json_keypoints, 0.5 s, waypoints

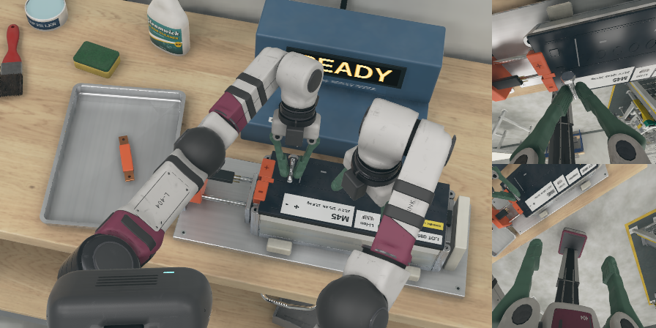R 477 95 403, 0 0 -100, 0 -100 0, 100. L 528 333 164, -21 -27 -94, 76 -65 2, 8. Camera -16 -307 1440, 31 46 -83, 84 -54 2
{"right": {"points": [477.0, 94.5, 523.2, 476.9, 154.6, 403.3, 476.9, 34.6, 403.2]}, "left": {"points": [552.7, 365.5, 276.5, 538.4, 324.0, 163.9, 517.2, 342.3, 163.4]}}

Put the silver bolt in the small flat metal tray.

{"right": {"points": [476.1, 95.6, 523.4, 476.1, 155.5, 403.4, 476.1, 35.5, 403.4]}, "left": {"points": [457.7, 532.0, 270.5, 476.5, 488.6, 159.8, 456.6, 492.4, 156.8]}}
